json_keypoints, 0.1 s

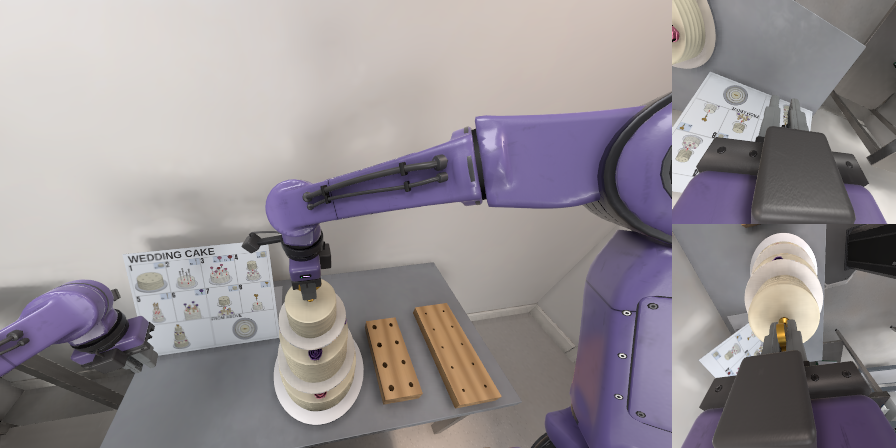R 411 -22 432, 0 0 -100, -100 6 0, 11. L 401 342 300, 0 0 -100, -17 99 0, 15. Base. Camera 133 -18 830, 76 -17 -63, -21 -98 0
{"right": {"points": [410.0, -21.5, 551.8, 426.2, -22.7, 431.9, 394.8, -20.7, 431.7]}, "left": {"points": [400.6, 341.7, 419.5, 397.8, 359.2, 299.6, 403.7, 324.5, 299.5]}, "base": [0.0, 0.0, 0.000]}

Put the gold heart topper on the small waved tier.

{"right": {"points": [410.5, -21.4, 550.6, 435.0, -23.2, 430.6, 386.6, -20.0, 430.5]}, "left": {"points": [401.1, 341.7, 419.4, 394.9, 378.9, 299.4, 407.5, 304.8, 299.3]}}
